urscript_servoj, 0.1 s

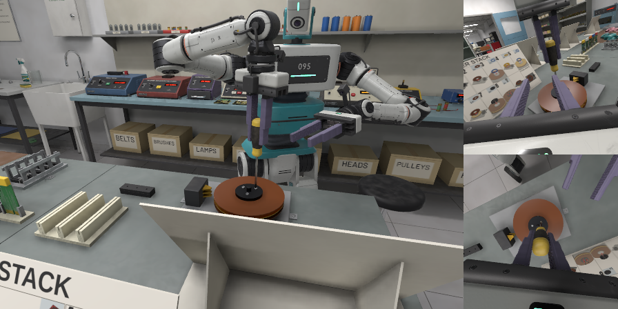R joints 108 52 -90 99 104 -103 108, 450 -270 227, -1 -1 -100, 86 51 -2, 29. L joints 58 31 -74 116 -143 22 22, 450 -141 211, 35 -92 -16, -94 -34 -10, 52. Torso joints 387. Base. Camera 1046 -474 463, -89 20 -41, 22 97 -1
servoj([1.8922, 0.9111, -1.5732, 1.7280, 1.8149, -1.8020, 1.8810]) # right
rq_move(198) # right
servoj([1.0043, 0.5416, -1.2899, 2.0304, -2.4996, 0.3782, 0.3829]) # left
rq_move(152) # left
set_torso([0.387])
set_base([0.000, 0.000, 0.0000])

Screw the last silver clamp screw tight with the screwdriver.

servoj([1.9166, 0.9259, -1.6106, 1.7389, 1.8268, -1.7715, 2.3956]) # right
rq_move(217) # right
servoj([1.0085, 0.5413, -1.2906, 2.0290, -2.4955, 0.3789, 0.3833]) # left
set_torso([0.385])
set_base([0.000, 0.000, 0.0001])
